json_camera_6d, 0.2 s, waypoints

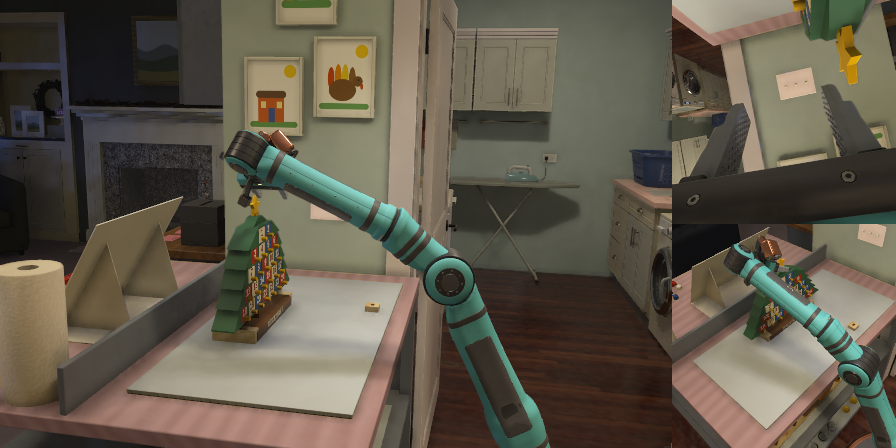R -168 -80 1701, 16 38 91, -98 -6 20, 60. Base. Camera 638, 2 -98 -19
{"arm": {"position": [-0.168, -0.080, 1.701], "rotation": [-0.129, 0.925, -0.359, -0.978, -0.059, 0.200], "gripper": 0.060}, "base": [0.000, 0.000, 0.000]}

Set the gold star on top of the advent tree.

{"done": true}
